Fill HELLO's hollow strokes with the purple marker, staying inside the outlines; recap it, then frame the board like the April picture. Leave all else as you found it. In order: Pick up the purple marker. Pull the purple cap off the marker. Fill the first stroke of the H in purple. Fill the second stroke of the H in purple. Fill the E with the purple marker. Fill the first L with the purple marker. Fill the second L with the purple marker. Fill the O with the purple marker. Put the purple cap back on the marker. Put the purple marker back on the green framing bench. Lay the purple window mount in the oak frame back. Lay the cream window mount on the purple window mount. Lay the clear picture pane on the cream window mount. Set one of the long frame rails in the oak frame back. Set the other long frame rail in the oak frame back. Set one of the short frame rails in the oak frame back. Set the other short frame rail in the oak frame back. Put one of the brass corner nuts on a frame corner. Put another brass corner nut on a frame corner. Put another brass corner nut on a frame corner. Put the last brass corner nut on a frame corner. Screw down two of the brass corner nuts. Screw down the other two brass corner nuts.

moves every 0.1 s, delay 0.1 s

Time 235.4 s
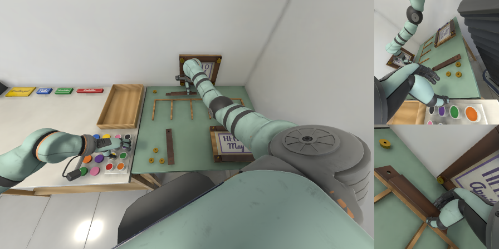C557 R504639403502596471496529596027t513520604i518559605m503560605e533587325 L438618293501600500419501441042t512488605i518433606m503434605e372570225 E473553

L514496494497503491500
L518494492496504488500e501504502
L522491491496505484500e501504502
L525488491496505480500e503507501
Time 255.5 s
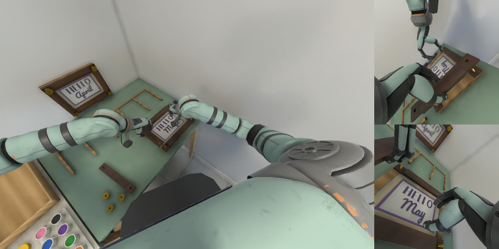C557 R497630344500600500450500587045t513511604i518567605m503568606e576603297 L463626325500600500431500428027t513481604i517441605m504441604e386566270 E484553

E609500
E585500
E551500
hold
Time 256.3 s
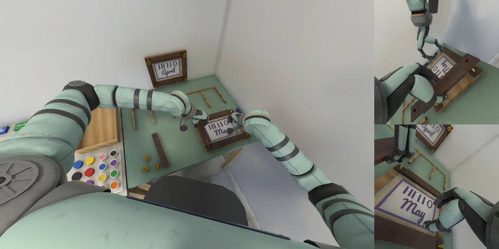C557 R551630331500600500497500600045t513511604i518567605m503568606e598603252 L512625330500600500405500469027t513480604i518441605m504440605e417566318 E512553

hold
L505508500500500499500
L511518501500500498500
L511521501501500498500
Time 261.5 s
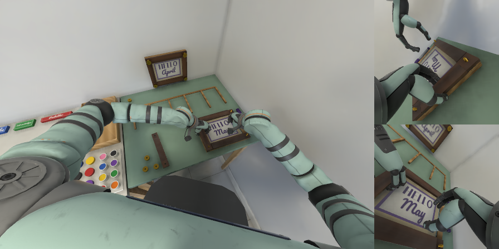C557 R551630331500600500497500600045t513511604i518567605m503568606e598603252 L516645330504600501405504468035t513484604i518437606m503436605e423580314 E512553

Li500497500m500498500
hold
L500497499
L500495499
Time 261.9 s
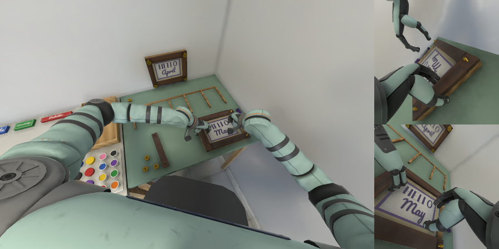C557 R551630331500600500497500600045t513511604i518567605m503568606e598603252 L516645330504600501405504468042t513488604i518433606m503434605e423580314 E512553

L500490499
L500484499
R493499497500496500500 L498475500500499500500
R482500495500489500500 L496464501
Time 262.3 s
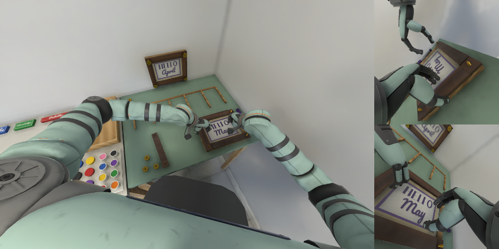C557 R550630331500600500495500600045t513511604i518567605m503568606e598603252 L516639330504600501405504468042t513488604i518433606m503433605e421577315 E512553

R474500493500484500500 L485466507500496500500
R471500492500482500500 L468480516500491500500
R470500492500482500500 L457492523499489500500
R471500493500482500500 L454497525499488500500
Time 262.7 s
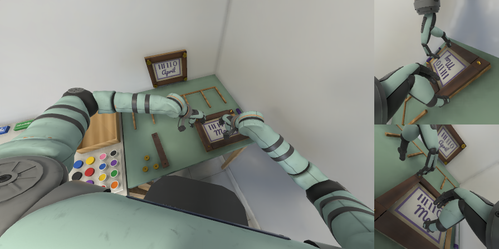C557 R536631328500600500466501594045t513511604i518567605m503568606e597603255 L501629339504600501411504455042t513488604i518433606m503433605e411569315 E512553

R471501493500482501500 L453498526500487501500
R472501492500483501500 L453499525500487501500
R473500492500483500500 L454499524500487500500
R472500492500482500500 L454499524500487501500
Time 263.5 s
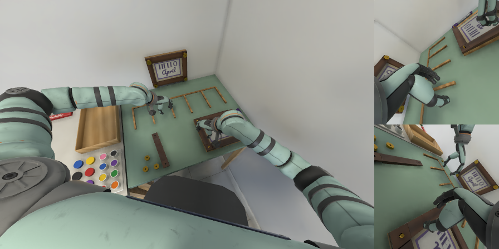C557 R513633322501600500424501565045t513511604i518567605m503568606e589601265 L463629360502600501433502426042t513488604i518433606m503433605e390558303 E512553

R472500492500483501500 L455498525500487500500
R472500493500482501500 L455498525500487501500
R473501493500482500500 L455499524500487501500
R473501492500483500500 L454499524500487501500
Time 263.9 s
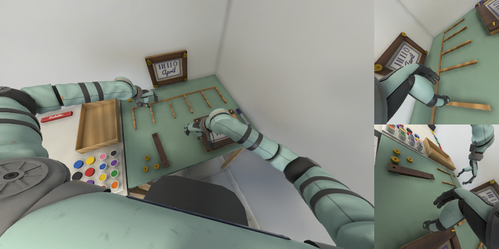C557 R499634319501600500408501539045t513511604i518567605m503568606e583599272 L440630373502600501451501413042t513488604i518433606m503433605e386555300 E512553

R473500492500483501500 L454498525500487501500
R473500492500483501500 L454498525500487501500
R473501492500482500500 L455498524500488501500
R473500493500482500500 L455498524500488501500
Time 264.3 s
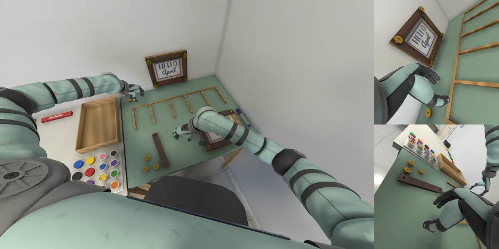C557 R488635317500600500401500517045t513511604i518567605m503568606e574597277 L422630383501600500466501406042t513488604i518433606m503433605e386555300 E512553

R473500492500483500500e473497509 L455499525500487501500
R473500492500483501500 L456500524500487501500
R473500492500482501500 L465508519501490501500
R473500492500482500500 L481522510501494501500
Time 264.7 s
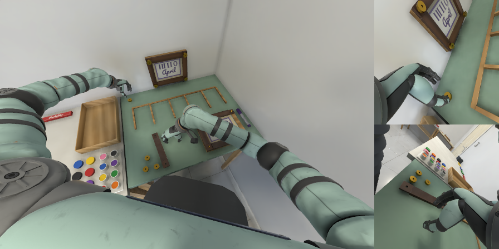C557 R476636313500600499401500490045t513511604i518567605m503568606e561595281 L403631393501600500483500401042t513488604i518433606m503433605e390560303 E512553

R473500492501483500500 L493523503
R473500492501483500500e467487508 L499511500
R477505493500485501500e471484509
R485513495500490501500e478488505
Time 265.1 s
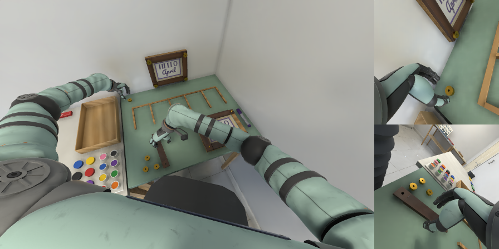C557 R464638311500600500406500465045t513511604i518567605m503568606e548589285 L401638395500600500485500401042t513488604i518433606m503433605e394565304 E512553

R492515496500495500500e484494501
R497510498500497500500e490496500
R499504499e494497500
R500501499
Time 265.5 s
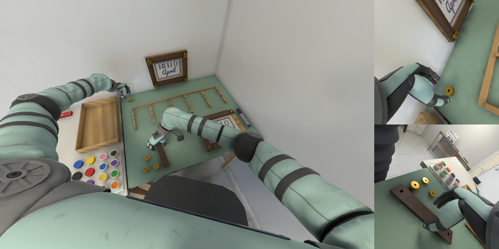C557 R462643310500600499409500459045t513511604i518567605m503568606e543587285 L401638395500600500485500401042t513488604i518433606m503433605e394565304 E512553

R500499498501500500500
hold
hold
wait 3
R502498499 L503497499
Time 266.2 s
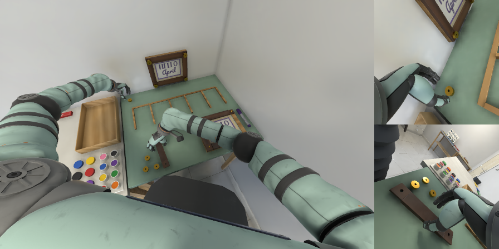C557 R461643310500600500409500459045t513511604i518567605m503568606e543588285 L401638395500600500485500401042t513488604i518433606m503433605e394565304 E512553

hold
hold
hold
R501505499500499500500e496498501
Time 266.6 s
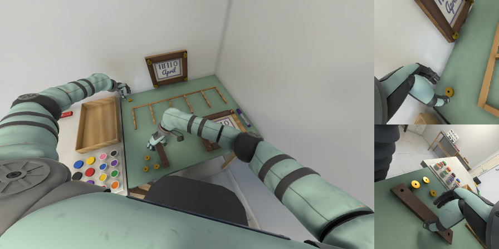C557 R462643310500600500409500459045t513511604i518567605m503568606e544588285 L402638395500600500485500401042t513488604i518433606m503433605e394565304 E512553

R501512499e494497501
R501513498e494498500
R501510498e495499499
hold
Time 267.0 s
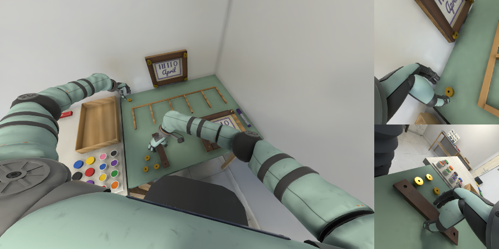C557 R462649310500600500409500458045t513511604i518567605m503568606e542587286 L402638395500600500485500401042t513488604i518433606m503433605e394565304 E512553

hold
hold
R501499499t500506500i500494500m500494500
Rt500512500i500489500m500488500
Rt500503500i500498500m500499500
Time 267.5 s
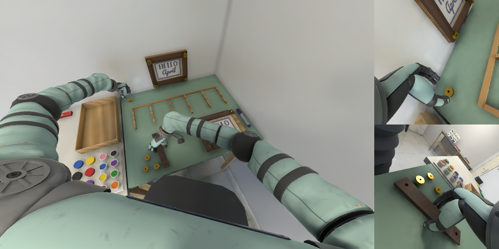C557 R462649310500600500409500458035t513515605i518562605m503563606e542587285 L402638395500600500485500401042t513488604i518433606m503433605e394565304 E512553

Rt500508499i500496499m500498499
Rt500502499m500498499
Rt500507499i500493499m500494499
Rt501511498i500491499m500494499
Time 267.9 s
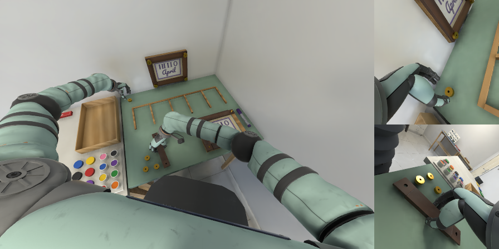C557 R462649310500600500409500458029t513518604i518560605m503560605e542587285 L402638395500600500485500401042t513488604i518433606m503433605e394565304 E512553

Rt501513497i500491498
Rt501514497m500495499
Ri499491498
hold
hold
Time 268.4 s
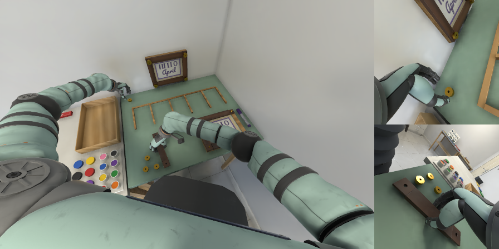C557 R462649310500600500409500458028t513519604i518558605m503559605e542587285 L402638395500600500485500401042t513488604i518433606m503433605e394565304 E512553

hold
hold
R501483499500502500500e506489509
R501469499500505500500
R505467500500510500500 L501497498
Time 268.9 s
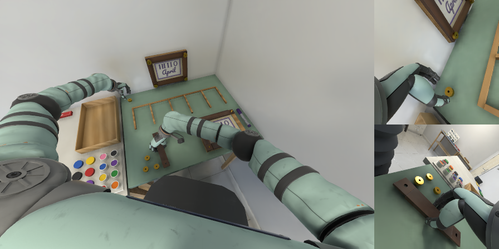C557 R462644310500600500408500461028t513519604i517558605m503559605e546583289 L402638395500600500485500401042t513488604i518433606m503433605e394565304 E512553

R509471501500514501500
R514480503500516501500
R517489504500517500500
R518495504499518500500
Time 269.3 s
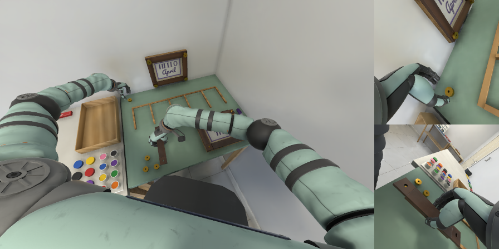C557 R466634312500600500402500482028t513519604i517558605m503559605e557578292 L402638395500600500485500401042t513488604i518433606m503433605e393565304 E512553

R518497505499519500500
R518498505500519500500
R519498505500519500500
R519498505500519500500
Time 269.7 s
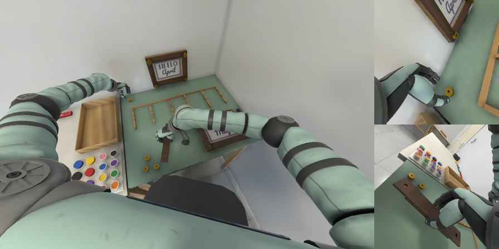C557 R474634314500600500401500510028t513519604i517558605m503559605e567577292 L402638395500600500485500401042t513488604i518433606m503433605e393565304 E512553

R518498505500518500500
R518498504500518500500
R518498504500519500500
R519498505500519500500
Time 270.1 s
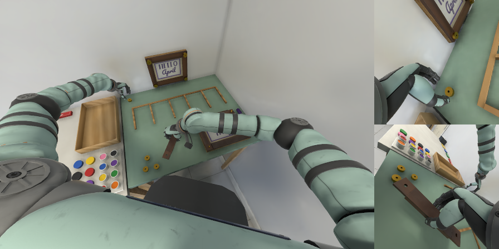C557 R483633317500600500409500541028t513519604i517558605m503559605e575579290 L402638395500600500485500401042t513488604i518433606m503433605e393565304 E512553

R519498505500519500500
R518498505500519500500
R519498505500519499500
R519498505500519499500
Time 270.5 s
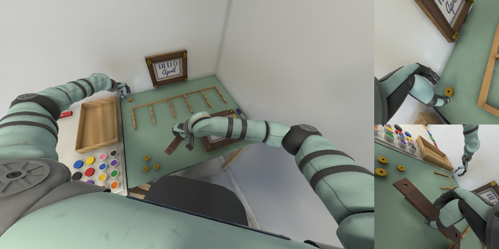C557 R491633320500600500425500566028t513519604i517558605m503559605e580582286 L402638395500600500485500401042t513488604i518433606m503433605e393565304 E512553

R519499505500519500500
R520498506500519500500
R521498506500519500500
R521498506501519500500
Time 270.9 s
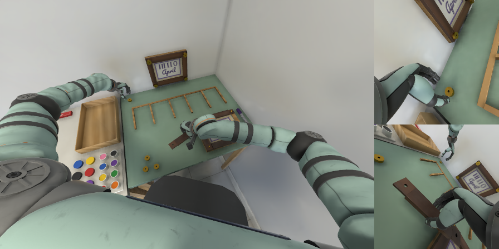C557 R498633323500600500444500583028t513519604i517558605m503559605e584586283 L402638395500600500485500401042t513488604i518433606m503433605e393565304 E512553

R521499505500518500500
R521499505500518500500
R522499506500519499500
R523499507500519499500
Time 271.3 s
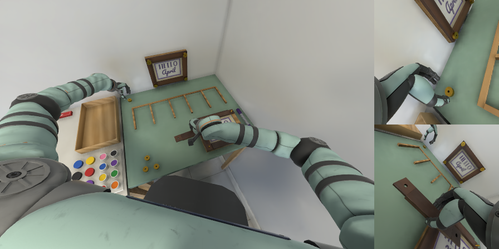C557 R507633326499600500469500595028t513519604i517558605m503559605e586589279 L402638395500600500485500401042t513488604i518433606m503433605e393565304 E512553

R523498507501519500500
R524499507501519500500
R525499507500519499500t500514497
R525499507500518499500
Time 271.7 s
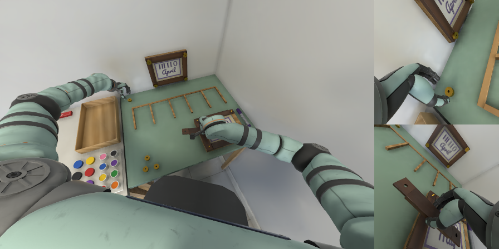C557 R518633329500600500498500600028t513519604i517558605m503559605e588592276 L402638395500600500485500401042t513488604i518433606m503433605e393565304 E512553

R526499508500518500500
R526499508500519500500
R526499508500519499500
R526499508501519499500e500502498
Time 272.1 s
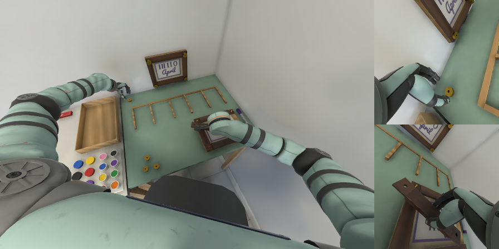C557 R529633333500600500527501596028t513519604i517558605m503559605e589594274 L401638395500600500485500401042t513488604i518433606m503433605e393565304 E512553

R527499507501519500500e501501498
R527499507500519500500
R527500508500519500500
R526499508500518499500
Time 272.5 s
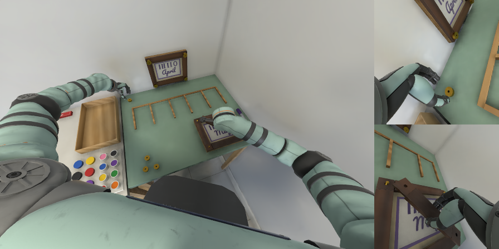C557 R542634338499600500556501583028t512519604i517558605m503559605e589595272 L401638395500600500485500401042t513488604i518433606m503433605e393565304 E512553

R526499508500518499500
R526499508501519500500
R525499507501518500500
R516499504500511499500e498498503
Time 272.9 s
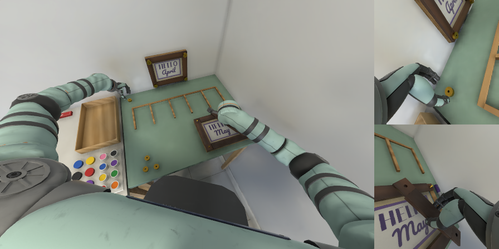C557 R552634341499600500575500566028t512519604i517558605m503559605e587597272 L402638395500600500485500401042t513488604i518433606m503433605e393565304 E512553

hold
hold
hold
hold
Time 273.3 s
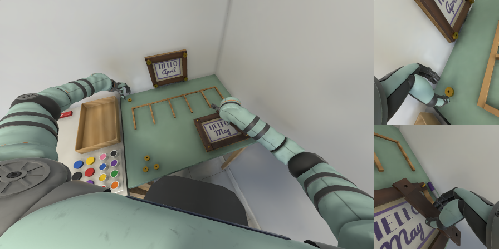C557 R555634342500600500579500561028t512519604i517558605m503559605e587596272 L401638395500600500485500401042t513488604i518433606m503433605e393565304 E512553

R512498502501508500500
R523498506501516500500
R527499508500519500500
R526500508500518500500
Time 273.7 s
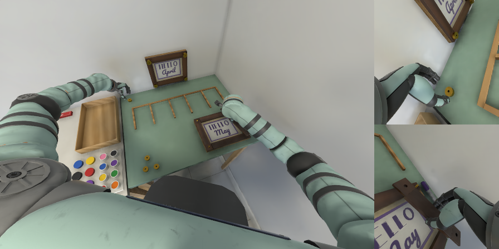C557 R562634345500600500589500545028t512519604i517558605m503559605e585596273 L401638395500600500485500401042t513488604i518433606m503433605e393565304 E512553

R519505505500513500500
R512510502500508500500
R507509501501505500500
R504505500
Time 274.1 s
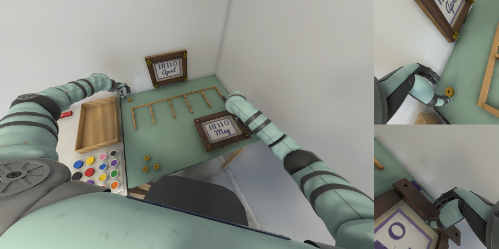C557 R568638347500600500595500531028t512519604i517558605m503559605e584596274 L401638395500600500485500401042t513488604i518433606m503433605e393565304 E512553

R502501499500501500500
hold
hold
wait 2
R501503499
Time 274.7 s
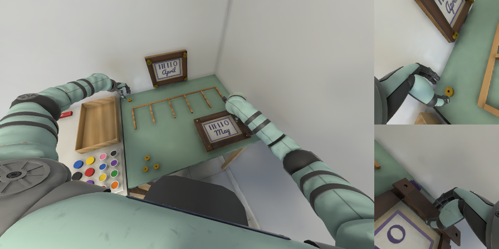C557 R569639347500600500595500530028t512519604i517558605m503559605e584596274 L401638395500600500485500401042t513488604i518433606m503433605e393565304 E512553

R502506499501501500500
R501505499
R500503499
R500502499e501497503
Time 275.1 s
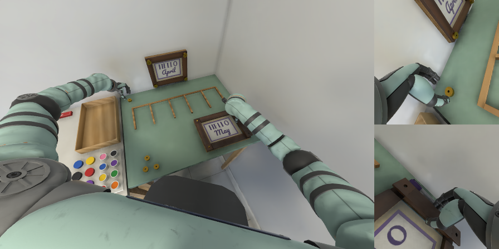C557 R569641347500600501596500529028t512519604i517558605m503559605e583596274 L401638395500600500485500401042t513488604i518433606m503433605e393565304 E512553

R501502499
hold
hold
hold
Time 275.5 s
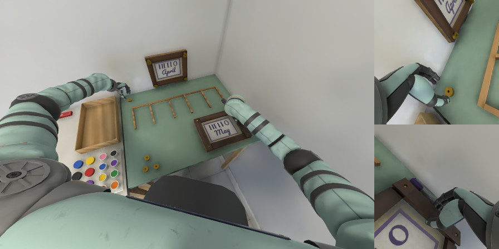C557 R569642347500600501596500529028t512519604i517558605m503559605e584596274 L401638395500600500485500401042t513488604i518433606m503433605e393565304 E512553

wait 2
R501499498499500500500
R502500498497500499500
R501501499
R501501499
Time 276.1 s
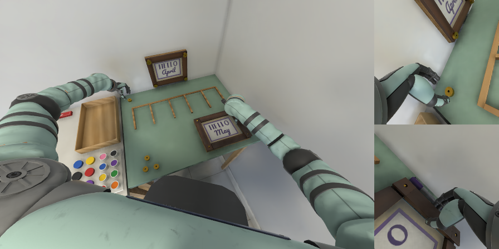C557 R569643347501600498596500529028t513519604i517558605m503559605e583595275 L401638395500600500485500401042t513488604i518433606m503433605e393565304 E512553

R500500500
R500499501t502513497i500492498m500495498
R500500500501500501500
R501501499502500501500
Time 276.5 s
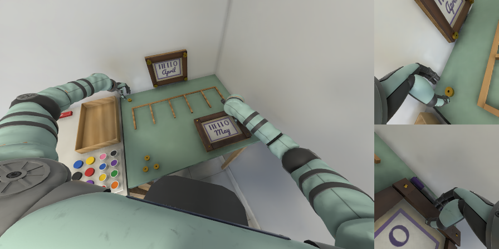C557 R569644347501600498596500529028t513518604i517558605m503559605e583595275 L401638395500600500485500401042t513488604i518433606m503433605e393565304 E512553

R501502498502500501500
R501502498
R501501498501500500500
hold
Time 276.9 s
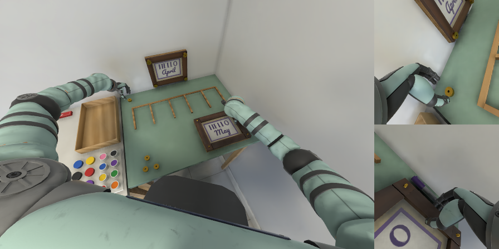C557 R569645347500600501596500529028t513518604i518558605m503559605e584596274 L401638395500600500485500401042t513488604i518433606m503433605e393565304 E512553

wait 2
Rt501511498i500494499m500496499
Rt500504500i500498500m500499500
Rt500499500i500501500m500501500
Rt500499500i500501500m500501500
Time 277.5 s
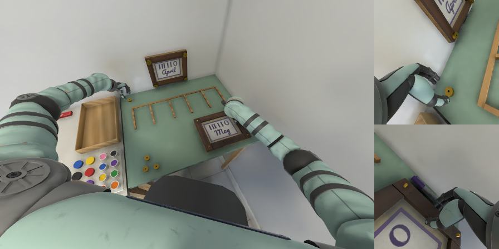C557 R569645347500600501596500529030t513517605i518559605m503560605e584596274 L401638395500600500485500401042t513488604i518433606m503433605e393565304 E512553

Rt500498500i500502500m500502500
Rt500498500i500502500m500503500
Rt500496500i500505500m500505500
Rt500497500i500505500
hold
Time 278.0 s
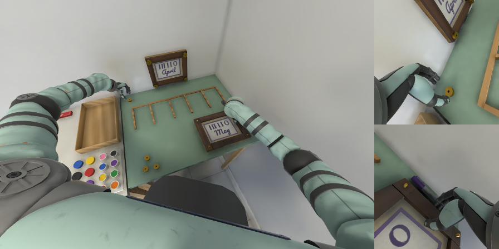C557 R569645347500600501596500529038t513513605i518564605m503564605e584596274 L401638395500600500485500401042t513488604i518433606m503433605e393565304 E512553

hold
R500498499m501501500
R500496499
R501493499
R501487499
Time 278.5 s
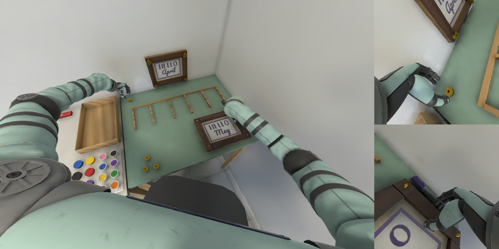C557 R569644347500600501596500529041t513513605i518565605m504566605e584596274 L401638395500600500485500401042t513488604i518433606m503433605e393565304 E512553

R499482498500499500500
R488482493500494500500
R476486489500488500500e501502497
R469492486500484500500
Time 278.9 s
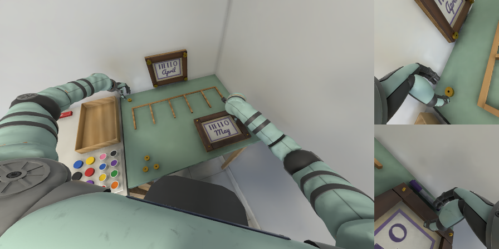C557 R565638345500600501594500535041t513513605i518565605m504566605e584597273 L401638395500600500485500401042t513488604i518433606m503433605e393565304 E512553

R465497484500482500500
R464498484500482500500
R464499485500482501500
R464499485500482501500e497500501
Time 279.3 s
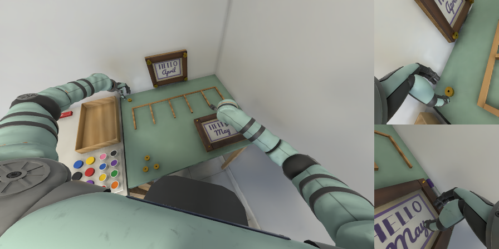C557 R548637339500600501579499562041t513513605i518565605m504566605e583599271 L401638395500600500485500401042t513488604i518433606m503433605e393565304 E512553

R464499484499482500500e497499503
R464498484499482500500e495499504
R464498484500482501500
R465498485500481501500
